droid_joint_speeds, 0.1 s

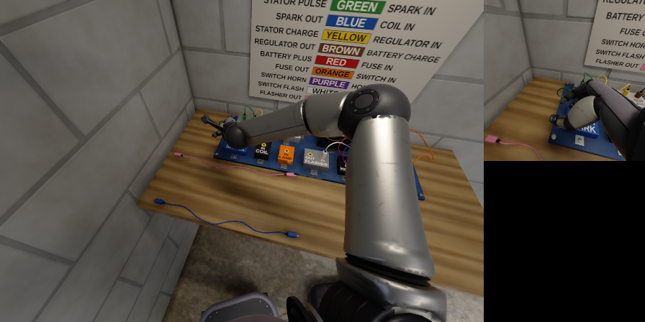R joints 118 26 39 97 37 37 -14, 643 -63 136, 44 54 -72, 77 -64 0, 15, tips 13 20 104, 13 58 105, 5 37 62, -8 34 55. Torso joints 800. Base. Head -14 52. Camera 125 -20 616, 60 -15 -78, -25 -97 0

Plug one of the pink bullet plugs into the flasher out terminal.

[-0.44, -0.61, 0.10, -0.65, 0.08, -0.16, -0.05, 0.82, 0.000, 0.000, 0.000, 0.000, 0.000, 0.000, 0.000, 0.000, 0.000, 0.000, 0.000, 0.000, 0.000, 0.000, 0.000, 0.00, 0.00, 0.00]
